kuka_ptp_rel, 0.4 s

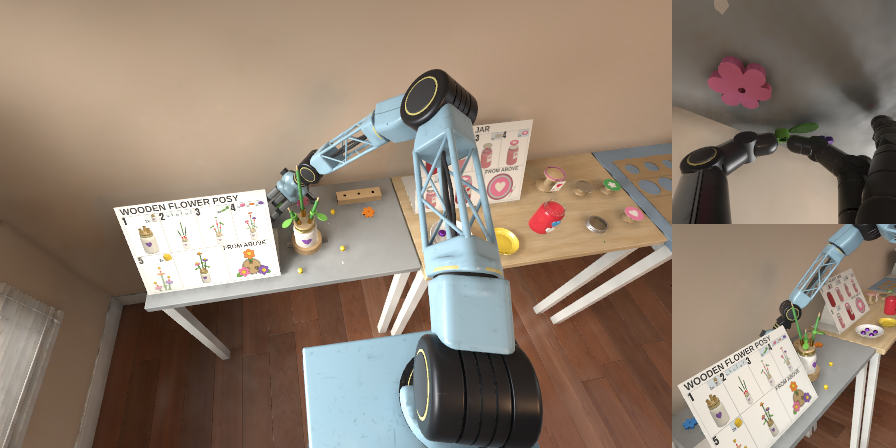R joints 13 75 39 89 -61 7 -86, 835 295 21, 30 48 -82, -77 63 9, 10, tips 0 -20 158, 30 115 165, 0 14 160, -30 111 167. Torso joints 660. Base. Camera 12 193 981, 57 -8 -82, -13 -99 0

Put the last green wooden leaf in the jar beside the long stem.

PTP_REL {A1 1.33, A2 -2.06, A3 6.00, A4 -2.00, A5 10.31, A6 15.11, A7 6.39}
GRIP(0.0)
SET_thumb({thumb_x 0.0, thumb_y -1.6, thumb_z 0.2})
SET_index({index_x 0.0, index_y -7.7, index_z 4.6})
SET_middle({middle_x 0.0, middle_y 1.1, middle_z 0.5})
SET_ring({ring_x 0.0, ring_y -5.1, ring_z 3.8})
